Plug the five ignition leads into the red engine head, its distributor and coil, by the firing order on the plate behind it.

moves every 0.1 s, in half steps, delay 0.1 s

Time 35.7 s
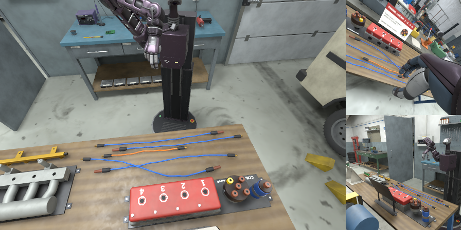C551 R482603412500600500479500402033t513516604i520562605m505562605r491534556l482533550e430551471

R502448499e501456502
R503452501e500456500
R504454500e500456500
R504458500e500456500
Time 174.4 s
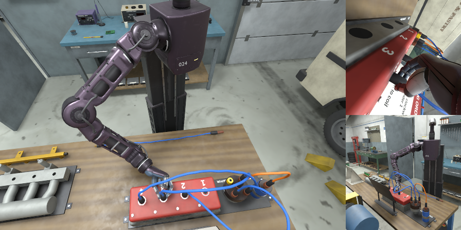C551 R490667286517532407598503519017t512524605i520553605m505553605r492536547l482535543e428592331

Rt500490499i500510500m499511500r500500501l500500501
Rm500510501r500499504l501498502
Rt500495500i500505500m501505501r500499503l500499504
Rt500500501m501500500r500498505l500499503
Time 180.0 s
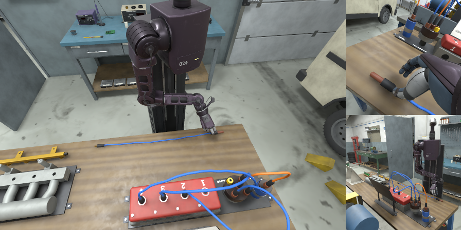C551 R556686376535594507523499403033t513516604i520562606m505562605r492533555l482533550e468639396

R506518504
R513536505
R518546505
R517546503t500504500i500494500m500496500
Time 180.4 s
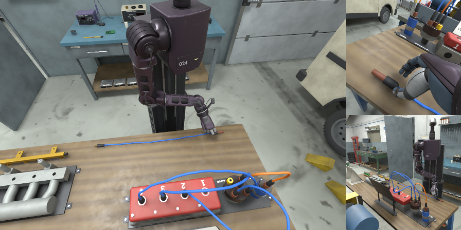C551 R557690377535594507523499403033t513516604i520562606m505562605r492533555l482533550e469639397

R515540504
R512530503t500504500i500494499m500496500e517502490
R507516501t500504500i500494499m500496500e511502491
Rt500504500i500499500m500496500
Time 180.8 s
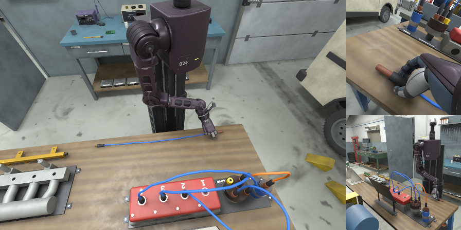C551 R560698378535594507523499403024t513520604i520556605m505558604r492533555l482533550e474639396

R501504502t500504500i500501500m500497501
Rt500499500m500496501
Rm500496501
Rm500496500
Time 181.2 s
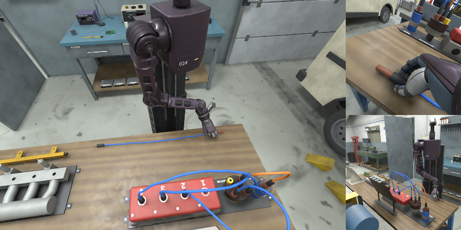C551 R561698378535594506523498403021t513522604i520556605m506554605r492533555l482533550e474639396

Ri500501500m500495500
Rm500495500
Rt500502500m499500500
Rt501510498i500497499m499498499r500500499l500500499
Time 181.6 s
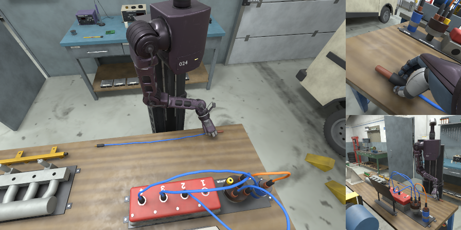C551 R561698377535594506523498403022t513520604i520557605m506551605r492533555l482533550e474639396

R500490500501498502500t501517496i499493499m499495498r500500498l500500498
R497464493499494503500t502520494i499491498m499492497r500500497l501500498
R493436484492486501500t501514496i499494498l501500498
R486422473484478503500t500510497i500494498r500500498l501500498
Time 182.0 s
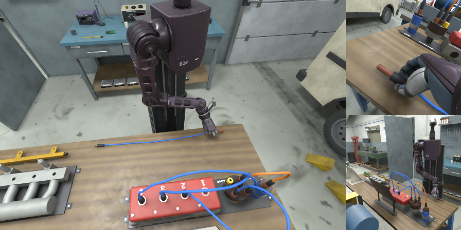C551 R560693377534594507526498403015t513525604i519554605m505552605r492533553l482533548e473639395

R485422467477472504500t500511496i499494498m500491496r500500498l500500498
R485432461474470505500t500514496i499494499r500500498l500500498e464500448
R482442460472472506500t500516495i499493498m500491496r500500498l500500498e466498443
R480448456472472506500r500500498
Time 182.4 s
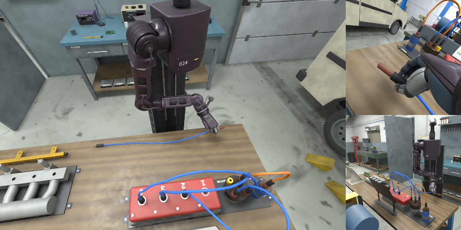C551 R557678370531595498544484412013t513526604i519553604m505550604r492533551l482533546e465639388

R482452455470474507500t501516495i500492498m500490496r500501498l500501498
R482458455471474509500
R480462456469476509500
R480464454469476509500
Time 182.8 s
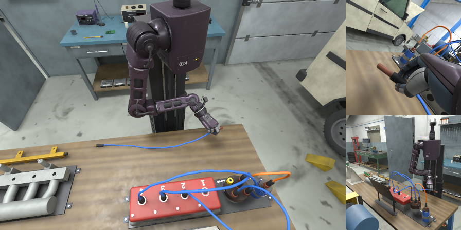C551 R553670361528595485559471424012t513526604i520552604m506549605r492534549l482534544e459638377

R481468454467478510500i499494498r499501499l500501499
R481472454468480512500
R481472454466482513500
R481474454466482513500e477478449
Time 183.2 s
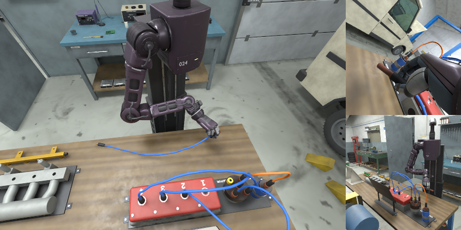C551 R548663351525592468572461442012t513526604i520551604m506549605r491535548l482535543e453635367

R482478455467482515500t500517494r500501499e480476450
R482480455468484517500e482476455
R484482455466486517500e483476462
R484482455466486517500e485476463
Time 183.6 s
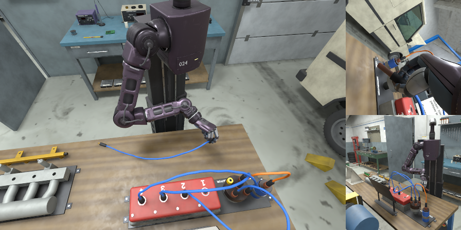C551 R544658341521584451582457462012t513526604i520551604m506549605r491536547l482535543e449630357

R484484455468488521500
R484486455469488523500
R486488454469488523500
R486490454469490523500
